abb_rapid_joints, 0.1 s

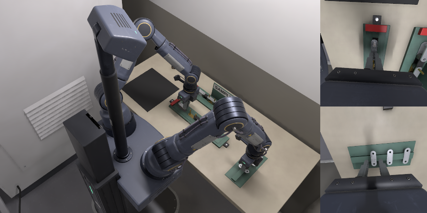R joints 14 22 -23 112 -13 37 65, 356 -414 45, 0 0 -100, 100 1 0, 30. L joints -14 47 20 103 -37 54 -33, 399 12 51, -9 0 -100, 100 -1 -9, 4. Torso joints 534. Base. Camera -344 -578 1225, 43 45 -78, 74 -67 1
T_ROB_R: MoveAbsJ [13.6,21.6,-23.0,112.1,-13.3,37.0,64.7], vmax, fine, tool0;
T_ROB_R: g_MoveTo 29.7;
T_ROB_L: MoveAbsJ [-13.6,46.9,19.7,102.9,-37.1,53.9,-32.6], vmax, fine, tool0;
T_ROB_L: g_MoveTo 4.4;
Set_torso [533.6];
Set_base [0.0,0.0,0.0];

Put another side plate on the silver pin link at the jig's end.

T_ROB_R: MoveAbsJ [13.5,21.6,-23.1,112.1,-13.4,36.9,64.9], vmax, fine, tool0;
T_ROB_L: MoveAbsJ [-13.6,47.5,19.3,103.0,-37.6,53.1,-32.3], vmax, fine, tool0;
T_ROB_L: g_MoveTo 0.2;
